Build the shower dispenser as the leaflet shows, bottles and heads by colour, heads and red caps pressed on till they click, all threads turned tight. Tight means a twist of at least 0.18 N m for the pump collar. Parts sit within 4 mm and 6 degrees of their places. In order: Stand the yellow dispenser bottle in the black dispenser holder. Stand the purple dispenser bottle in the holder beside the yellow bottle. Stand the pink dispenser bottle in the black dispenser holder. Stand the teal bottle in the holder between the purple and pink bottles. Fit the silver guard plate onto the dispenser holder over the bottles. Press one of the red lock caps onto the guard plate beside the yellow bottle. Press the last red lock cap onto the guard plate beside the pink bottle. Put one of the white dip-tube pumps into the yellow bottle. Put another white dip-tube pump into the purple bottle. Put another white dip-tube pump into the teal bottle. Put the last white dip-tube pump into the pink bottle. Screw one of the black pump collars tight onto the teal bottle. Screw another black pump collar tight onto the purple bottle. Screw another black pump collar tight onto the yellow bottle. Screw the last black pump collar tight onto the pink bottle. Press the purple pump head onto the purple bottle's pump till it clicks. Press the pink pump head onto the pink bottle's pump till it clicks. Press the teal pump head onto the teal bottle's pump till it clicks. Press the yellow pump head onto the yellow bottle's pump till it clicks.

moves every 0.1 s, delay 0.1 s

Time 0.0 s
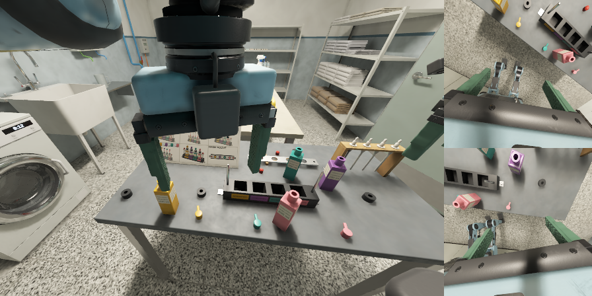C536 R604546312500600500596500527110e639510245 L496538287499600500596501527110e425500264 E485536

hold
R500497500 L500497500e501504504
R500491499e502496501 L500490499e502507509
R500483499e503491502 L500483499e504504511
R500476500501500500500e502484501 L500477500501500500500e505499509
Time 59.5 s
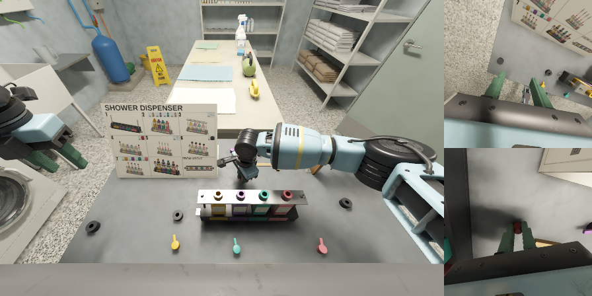C548 R518635328500600500455500590017e587564298 L410573299500600500599500516052e358537245 E500548

R494455494499498500500
R482455484499494500500
R471458474500490500500
R467460470500489500500e480479508
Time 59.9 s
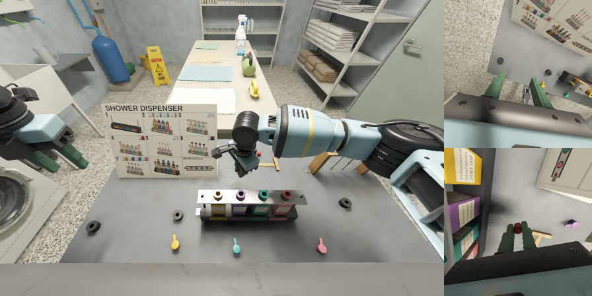C548 R513617323500600500449500586017e587555300 L410574299500600500599500516052e358537245 E500548

R468458471500489500500e477476508
R468457472499489500500
R468460471499489500500
R466474469500489500500
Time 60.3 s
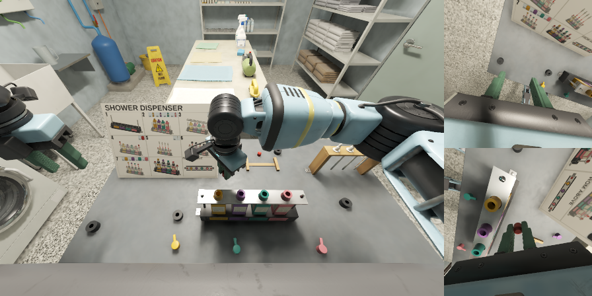C548 R499598310500600500436500576017e578545303 L410573299500600500599500516052e358537245 E500548

R465490469500488500500
R471503474500490500500
R479510482500493500500
R489513490
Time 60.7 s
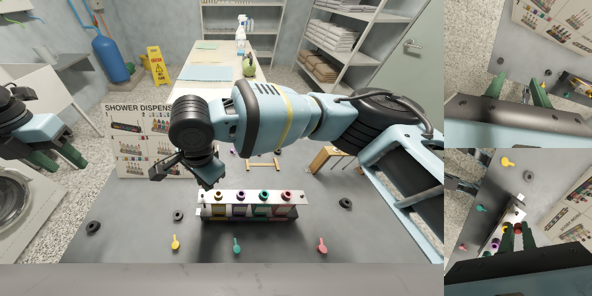C548 R486595298500600500424500565017e564542304 L410573299500600500599500516052e359537245 E500548

R497511497
R500507500
hold
hold
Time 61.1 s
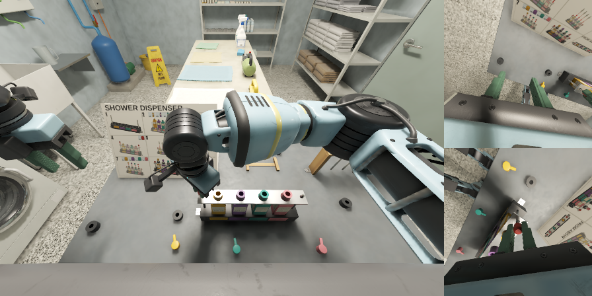C548 R484599296500600500423500564017e561544304 L410573299500600500599500516052e358537245 E500548

hold
hold
R501506500e501499500
R502511499
R501511500500499500500
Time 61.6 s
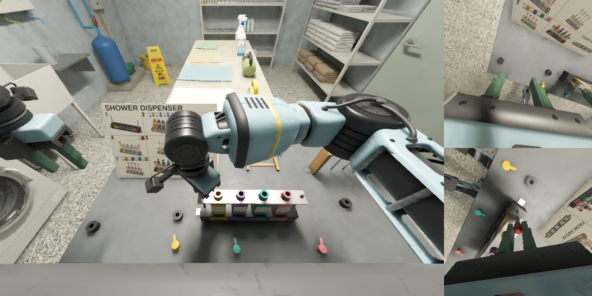C548 R484600296500600500423500564017e561544304 L410573299500600500599500516052e358537245 E500548

R500509500
R500505500
hold
hold
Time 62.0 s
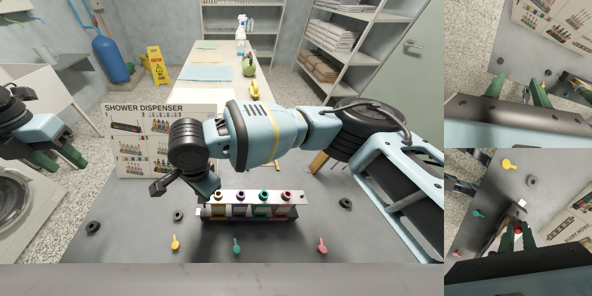C548 R484603296500600500423500563017e562546304 L410573299500600500599500516052e358537245 E500548

R500506500
R500512500
R500513500
R501516500
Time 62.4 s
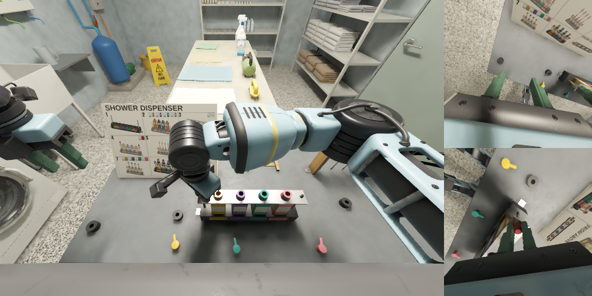C548 R484605296500600501423499563017e561547304 L410573299500600500599500516052e358537245 E500548

hold
hold
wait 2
R501510500
R501505500
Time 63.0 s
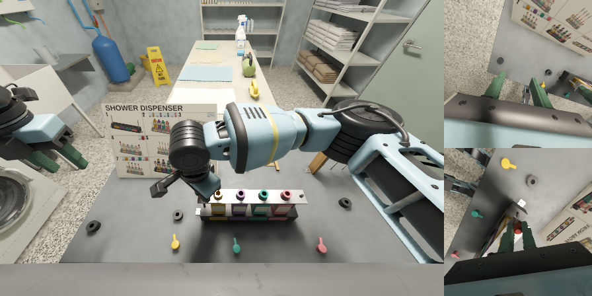C548 R484605296499600501423499563017e561547304 L410573299500600500599500516052e358537245 E500548

R500501500
R500498500
R500497500
hold
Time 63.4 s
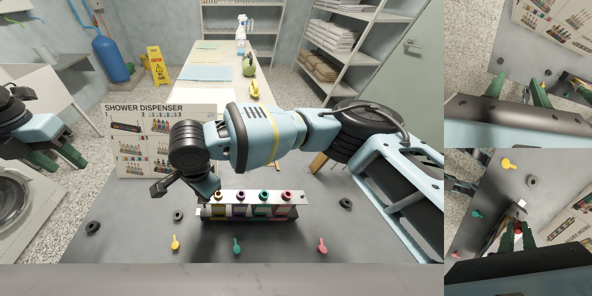C548 R484604296500600500423500563017e562547304 L410573299500600500599500516052e358537245 E500548

hold
R500497500500500500514
hold
hold
hold
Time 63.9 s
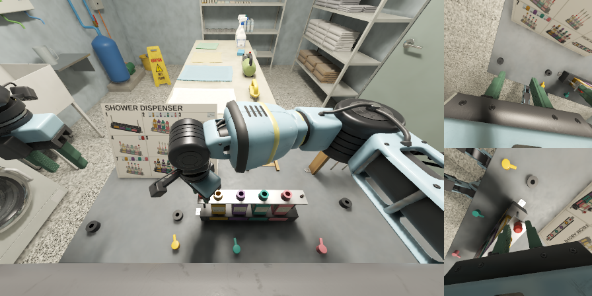C548 R484604296499600500423499563031e562547304 L410573299500600500599500516052e358537245 E500548

R501495500
R501486500
R507479508500499500500
R518478520499496500500
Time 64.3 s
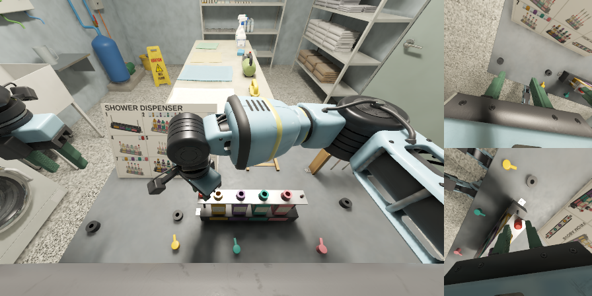C548 R485600296500600500422499563031e562545304 L410573299500600500599500516052e358537245 E500548

R528486532499494500504
R535500539500493500500e532497497
R537512542500492500506
R536520542500491500500
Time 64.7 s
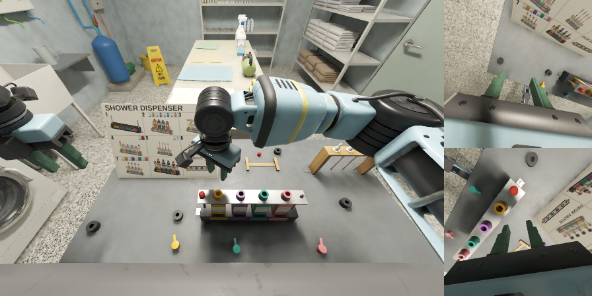C548 R497596311499600500417499556037e573542303 L410573299500600500599500516052e358537245 E500548

R536525541500492499500
R536525541500492499500
R536525540500492500503
R536526540500492500500
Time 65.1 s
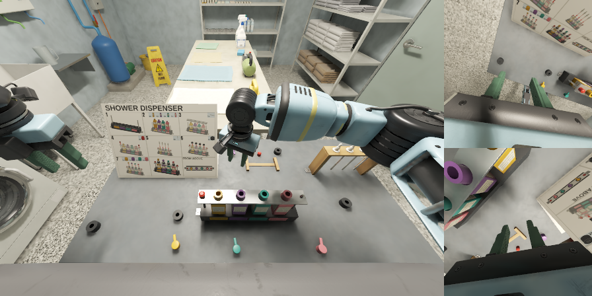C548 R513607330500600499411500545040e584548301 L410574299500600500599500516052e358537245 E500548

R536525540501492500500e510508497
R535525541501492500500e505507498
R534523540500492500503
R531522536500492500500
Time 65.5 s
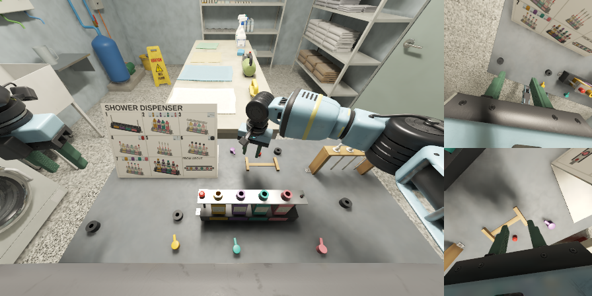C548 R529618348500600500406500534043e588552300 L410573299500600500599500516052e358537245 E500548

R527520531501493500500
R522516526501495500500
R515511519500496500500
R509507512
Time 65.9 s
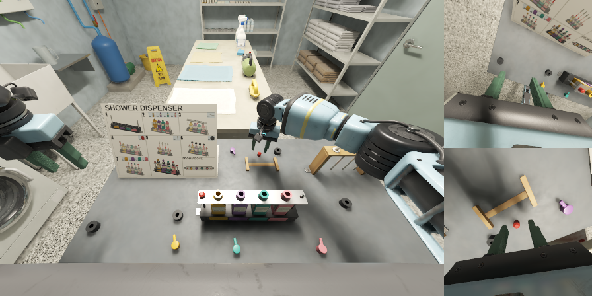C548 R540626361500600499403500525043e586557300 L410573299500600500599500516052e358537245 E500548

R506504506501499500500
R502502502
hold
hold
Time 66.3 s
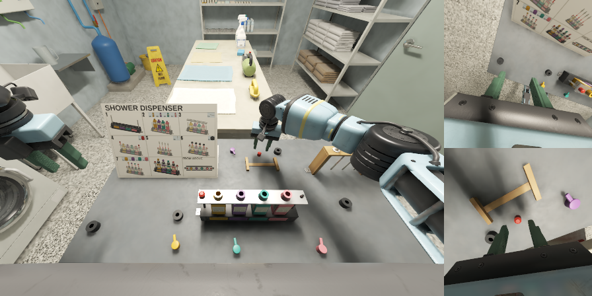C548 R542628364500600500403500523043e584558300 L410573299500600500599500516052e358537245 E500548

hold
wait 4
R500508500500500500497
R501516500500500500492
R501521500
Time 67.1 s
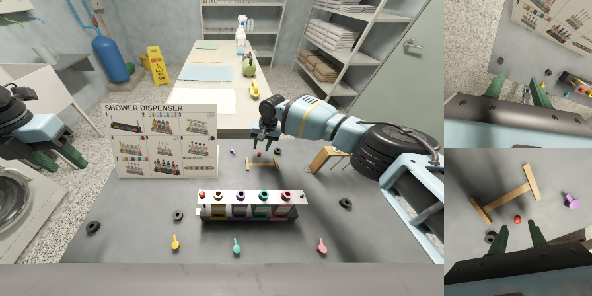C548 R542629364500600500403500523040e584558300 L410573299500600500599500516052e358537245 E500548

R500521501
R500517501
R500510501
R500505500
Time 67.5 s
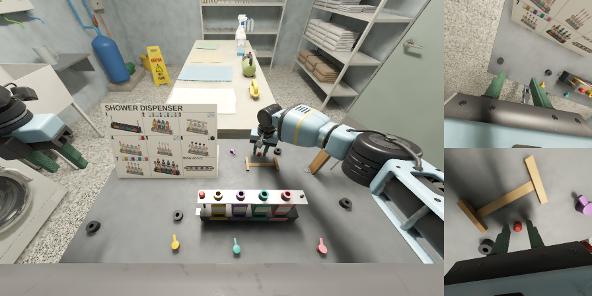C548 R542637364500600500403500523035e581563300 L410573299500600500599500516052e358537245 E500548

R500502499500500500497
R500500500
R500500500500500500466
hold
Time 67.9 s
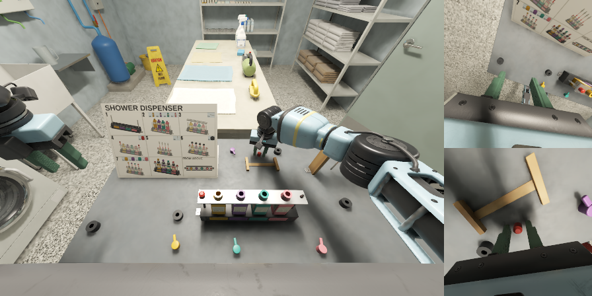C548 R542639364500600500403500523032e581564300 L410573299500600500599500516052e358537245 E500548

hold
hold
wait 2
R500491499
R501480495500499500500e512486500
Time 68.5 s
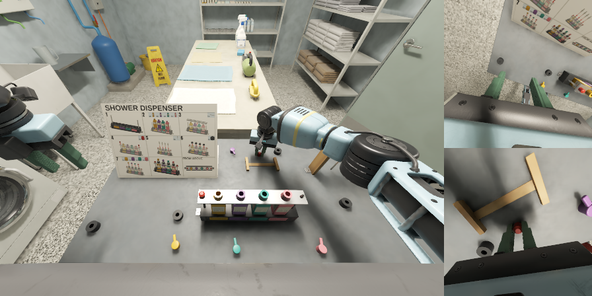C548 R542639364500600500403500523017e581564300 L410573299500600500599500516052e358537245 E500548

R504472483500497500500e527481497
R507470470500495500500e539481491
R509469459499493500500
R510468453499491500500
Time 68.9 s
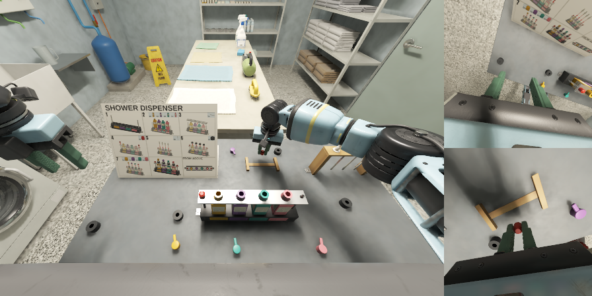C548 R544628356500600501402500519017e592557298 L410574299500600500599500516052e358537245 E500548

R511470450499491500500
R511470449499491500500
R510469450499491500500e534483478
R510469450499491500500e530482478
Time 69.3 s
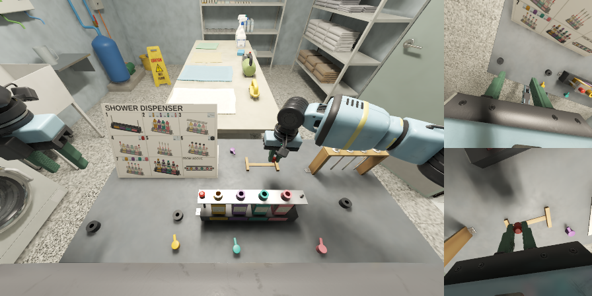C548 R548614335500600501400500506017e611550289 L410574299500600500599500516052e358537245 E500548

R510469449499491500500
R510469450499491500500
R510474453499491500500
R509480457499492500500
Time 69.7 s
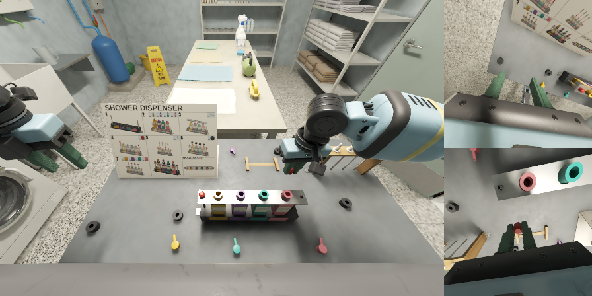C548 R553600313500600501400500492017e623543279 L410573299500600500599500516052e358537245 E500548

R507493465499494500500
R505504475499495500500
R503509487
R501509496e501500498
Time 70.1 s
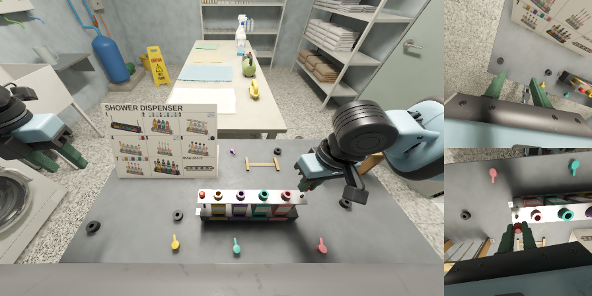C548 R557596298500600500402500482017e630542271 L410573299500600500599500516052e358537245 E500548

R500506499
R500502500
hold
hold
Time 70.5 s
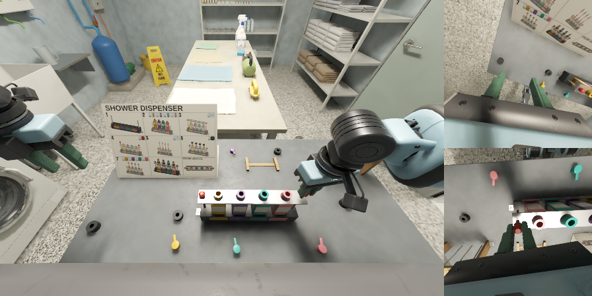C548 R557599297500600500402500482017e630543271 L410574299500600500599500516052e358537245 E500548

hold
R500505501
R501510501
R501510500
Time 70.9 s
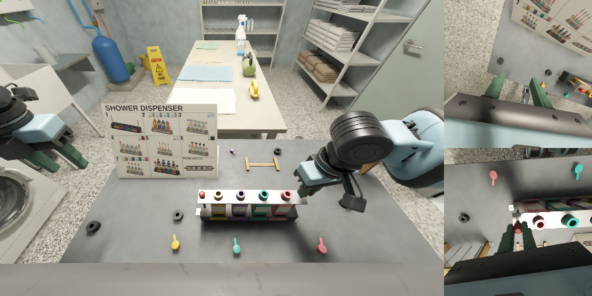C548 R557601297500600500402500482017e630543271 L410574299500600500599500516052e358537245 E500548

R500507500
R500504500
R500502500
hold
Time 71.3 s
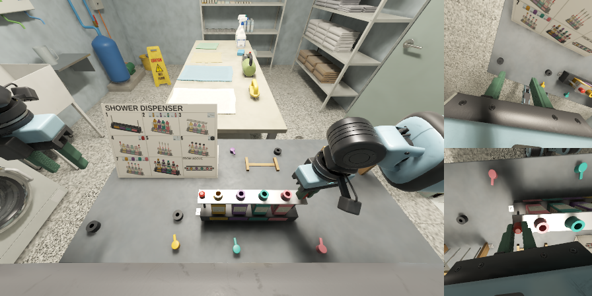C548 R557603297500600500402500482017e630545271 L410574299500600500599500516052e358537245 E500548

hold
R500506500
R500511500
R500512500
R500514500
